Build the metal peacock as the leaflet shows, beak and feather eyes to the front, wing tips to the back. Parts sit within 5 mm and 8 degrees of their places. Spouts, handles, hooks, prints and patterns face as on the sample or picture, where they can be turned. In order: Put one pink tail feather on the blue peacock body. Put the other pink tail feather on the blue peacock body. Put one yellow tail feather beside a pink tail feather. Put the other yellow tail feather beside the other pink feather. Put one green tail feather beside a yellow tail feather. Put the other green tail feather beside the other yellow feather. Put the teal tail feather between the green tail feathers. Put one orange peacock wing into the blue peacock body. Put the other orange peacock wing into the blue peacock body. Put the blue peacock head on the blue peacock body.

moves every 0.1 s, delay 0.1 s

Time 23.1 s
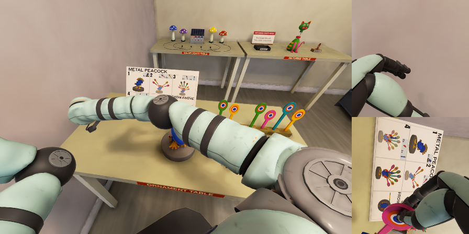C543 R445598369572566521477494597001t513530605i517543606m503545605e490555319 L349518270431520569567483572081t513510603i518411604m503411605e431564284 E472543

R501498498500499500500
R501498498500498500500
hold
hold
hold
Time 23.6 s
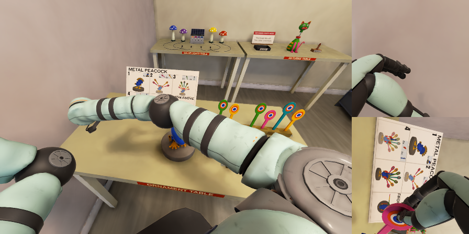C543 R444598369572566522475494597001t513530605i517543606m503545605e491554320 L349518270431520569567483572081t513510603i518411604m503411605e431564284 E472543

R502499499
R502499500
R505500501
R507501501t503516494i500493497m500498499
hold
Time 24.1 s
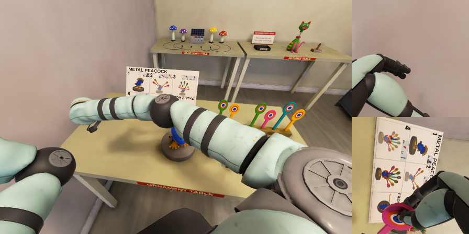C543 R446599369572566522475494597002t513530605i517544606m503546605e492555321 L349518270431520569567483572081t513510603i518411604m503411605e431564285 E472543

hold
hold
hold
hold
R506501500
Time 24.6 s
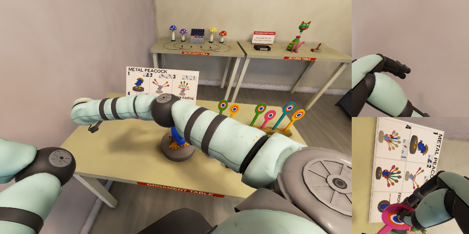C543 R446599369572566522475494597002t513530605i518543606m503546605e492555321 L349518270431520569567483572081t513510603i518411604m503411605e431564284 E472543

R511503501
R512503502
R511502502
R507501500
